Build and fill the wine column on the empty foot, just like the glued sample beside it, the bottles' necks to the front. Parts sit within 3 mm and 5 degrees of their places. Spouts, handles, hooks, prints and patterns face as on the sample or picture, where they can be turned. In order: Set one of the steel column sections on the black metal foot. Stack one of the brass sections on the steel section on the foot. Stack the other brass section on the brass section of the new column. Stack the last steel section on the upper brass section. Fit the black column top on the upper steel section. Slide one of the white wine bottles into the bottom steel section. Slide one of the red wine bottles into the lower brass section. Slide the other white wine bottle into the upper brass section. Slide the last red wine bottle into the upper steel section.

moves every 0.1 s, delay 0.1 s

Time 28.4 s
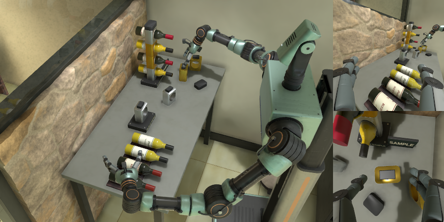C544 R526796666458591507517500599095t500444645i512555647m488555647e610743609 L450770458475512596597500525126t500575645i512426647m488426647e544766402

R498531498t500508500
R500529499t500506500i500496500m500496500
R501523498t500502500i500495500m500495500
R501516498i500494500m500494500
R501507499
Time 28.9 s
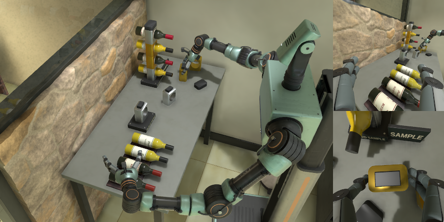C544 R525810666458591507517500599081t500450645i512549647m488549647e606748606 L450770458475512596597500525126t500575645i512426647m488426647e544766402

Rt500502500i500495500m500495500
R501498499t500503500i500495500m500495500
Ri500495500m500495500
Rt500499500i500499500m500499500
Rt500512500i500491500m500491500
Rt500527497i500480498m500480498
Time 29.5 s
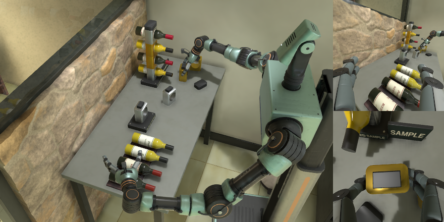C544 R525810666458591507517500599075t500452645i512544647m488544647e605748605 L450770458475512596597500525126t500575645i512426647m488426647e544766402

Rt500538492i500472495m500472495
R501497499t500536492
R501488499t500538491i500470494m500470494
R501476498t500537491
R500461494500501501500
R500452487
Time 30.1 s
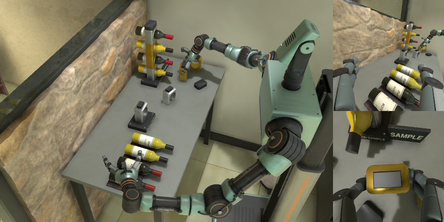C544 R525805666458591507517500599071t500454645i512543647m488543647e609746608 L450770458475512596597500525126t500575645i512426647m488426647e544766402

R498451478500502500500
R496456467500503500500
R494466456500503500500
R493474448500502500500
R492483444499502500500
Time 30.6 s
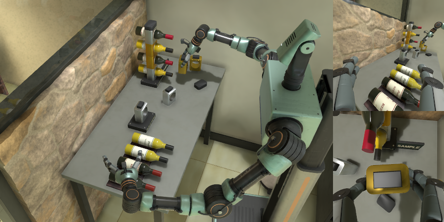C544 R522784651459591509521500598071t500454645i512543647m488543647e620735613 L450770458475512596597500525126t500575645i512426647m488426647e544766402

R491488442499503500500
R490491443
R489491443500502501500
R486491443500502501500
R483491443500503500500
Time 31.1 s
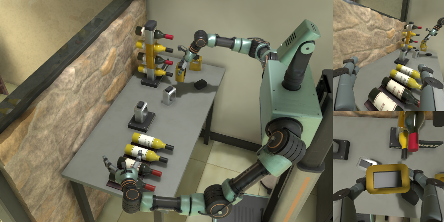C544 R517779622459590511526500597071t500455645i512543647m488543647e618743609 L450770458475512596597500525126t500575645i512426647m488426647e544766402

R479491445499503500500
R476491448499503500500
R473492449500502500500
R470492449500502500500
R468491451500502500500
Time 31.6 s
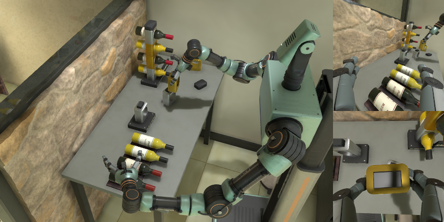C544 R505776595460591513530500595071t500455645i512543647m488543647e592768584 L450770458475512596597500525126t500575645i512426647m488426647e544766402

R466491452500503500500
R465492453500503500500
R466492454500502500500
R466491453500502500500
R468492457500502501500
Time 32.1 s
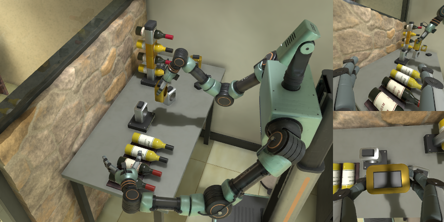C544 R486772571461591514534500594071t500455645i512543647m488543647e568769550 L450770458475512596597500525126t500575645i512426647m488426647e544766402

R477494469500502501500
R487496482
R495497493
hold
hold
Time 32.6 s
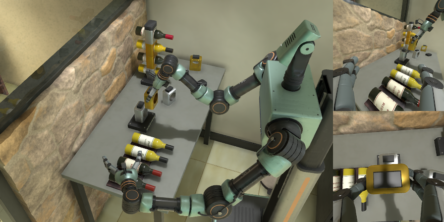C544 R477770559461591515536500593071t500455645i512543647m488543647e562766539 L450770458475512596597500525126t500575645i512426647m488426647e544766402

R502499501
hold
hold
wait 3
R501499502
hold
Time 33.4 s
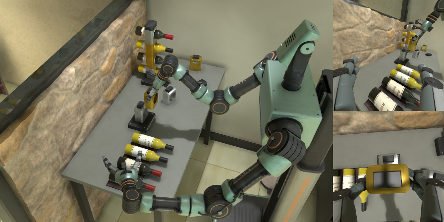C544 R477770559460591515536500593071t500455645i512543647m488543647e563766540 L450770458475512596597500525126t500575645i512426647m488426647e544766402

hold
hold
R494500504
R485501508
R474502512
R470503513501500500500
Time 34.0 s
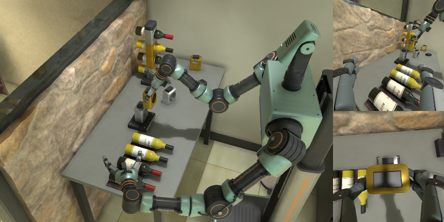C544 R473771561461591515536500593071t500455645i512543647m488543647e559763543 L450770458475512596597500525126t500575645i512426647m488426647e544766402

R473504511
R481506508
R491509504
R497511502
R501512500
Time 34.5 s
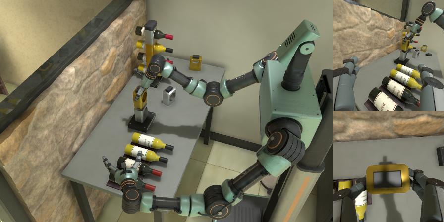C544 R462775566461591516536499593071t500454645i512543647m488543647e556758545 L450770458475512596597500525126t500575645i512426647m488426647e544766402

R501512501
R502516501
R501520501
R501523501
R502524501
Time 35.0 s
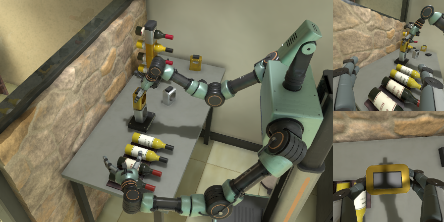C544 R461778566459590516536500593071t500455645i512543646m488543646e557759545 L450770457475512596597500525126t500575645i512426647m488426647e544766402

R503521501
R503520501
hold
hold
R502521501
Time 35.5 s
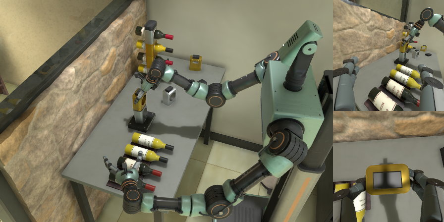C544 R461780566458589516536500593071t500454645i512543646m488543646e557760545 L450770457475512596597500525126t500575645i512426647m488426647e544766403

R502523501
R502524501
R502523502
R502521502
hold
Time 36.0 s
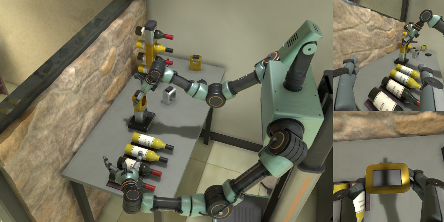C544 R461781566458589516536500593071t500454645i512542646m488542646e557760545 L451769457475512596597500525126t500575645i512426647m488426647e544766403

hold
R503513501
R503506501t500529496i500477497m500478498
R502502501t500510500i500492500m500492500
R503500501t500499500i500501500m500501500
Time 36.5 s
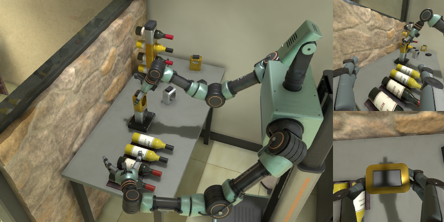C544 R461781566460590516536500593072t500453645i512543646m488543646e557760545 L450770458475512596597500525126t500575645i512426647m488426647e544766403

R503500501t500498500i500502500m500502500
R503498501t500498500i500503500m500503500
R502489501t500497500i500504500m500504500
R502478501500501500500t500490500i500511500m500511500
R503468502500502500500t500490500
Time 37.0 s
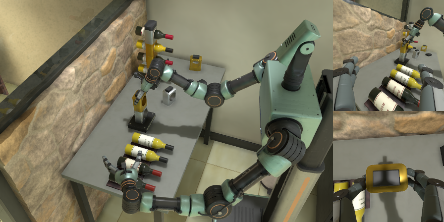C544 R462777566461591516537499593084t500447645i512548647m488548646e556758545 L450770458475512596597500525126t500575645i512426647m488426647e544766402

R506464503500504500500t500495500m500507500
R512468510501507501500
R520476519502510501500t500502500
R531487530502512501500
R538495537502514501500
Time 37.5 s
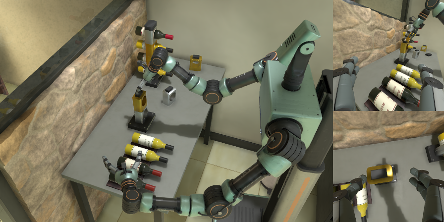C544 R469764573462590523549498587095t500443645i512555647m488555646e556757549 L450770458475512596597500525126t500575645i512426647m488426647e544766402

R541502541502514501500
R542506542502514501500
R542508541502514501500
R542509541502514501500
R541509541502514501500
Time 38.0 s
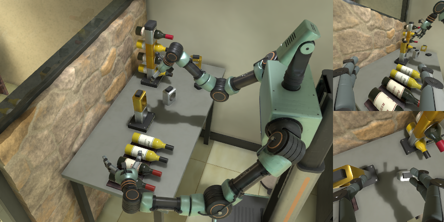C544 R490767595467588535569497572095t500443645i512555647m488555646e570766565 L450770458475512596597500525126t500575645i512426647m488426647e544766402

R541509541502514501500
R540509541502513501500
R540509543503514501500
R538509545503514501500
R536509546502514501500
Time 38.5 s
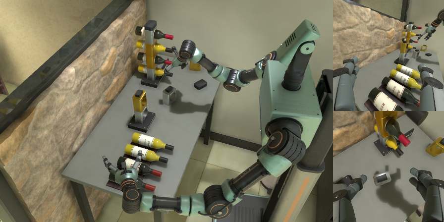C544 R511772617475585546585496553095t500443645i512555647m488555646e591766586 L450770458475512596597500525126t500575645i512426647m488426647e544766402

R533510548502514501500
R531510549502514501500
R528510550502514501500
R526509551502514501500
R524509551502513501500
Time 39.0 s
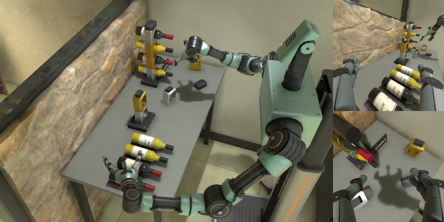C544 R526777643486583554595496530095t500443645i512555647m488555646e609754603 L450770458475512596597500525126t500575645i512426647m488426647e544766402

R524509552503513502500
R523509552503513502500
R523509553503514501500
R522509552502514501500
R522511552503514501500
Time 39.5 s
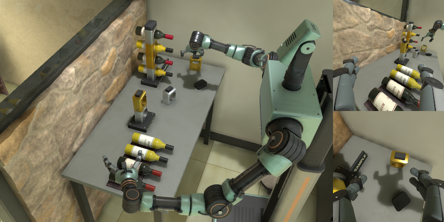C544 R538783671498581559600498506095t500443645i512555647m488555646e612747607 L450770458475512596597500525126t500575645i512426647m488426647e544766402

R521515550503514502500
R520519547503515502500
R514517531502511501500
R507512514502506500500
R503505504
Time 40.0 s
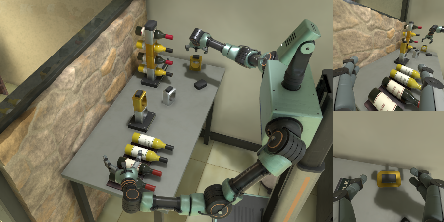C544 R546791690509579560599500485095t500443645i512555647m488555646e603747606 L450770458475513596597500525126t500575645i512426647m488426647e544766402

R501500500501501500500
hold
hold
hold
hold
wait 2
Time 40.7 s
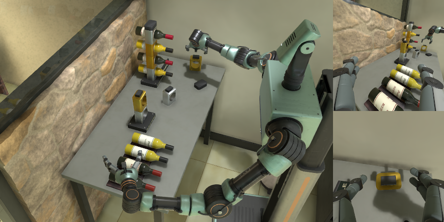C544 R546791691510579561599500484095t500443645i512555647m488555646e603748605 L450770458475512596597500525126t500575645i512426647m488426647e544766402

hold
R501498497
hold
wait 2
R501505498
R501513498
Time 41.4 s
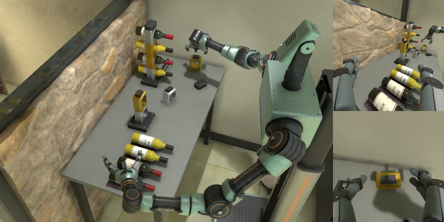C544 R546792690510579561599500484095t500443645i512555647m488555646e603748605 L450770458475512596597500525126t500575645i512426647m488426647e544766402

R501523497500499500500
R501527498t500505500i500496500m500495500
R501530498i500495500m500494500
R501528499t500505500i500495500m500494500
R501522499i500495500m500494500
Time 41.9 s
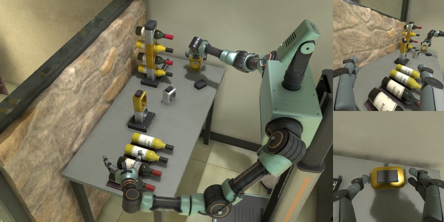C544 R546806690509579561599500485086t500448645i512551647m488550646e600752602 L450770458475512596597500525126t500575645i512426647m488426647e544766402

R501515499t500502500i500495500m500494500
R501507498t500502500i500495500m500494500
Rt500503500i500495500m500494500
R501498499t500504500i500495500m500494500
Rt500504500i500495500m500499500
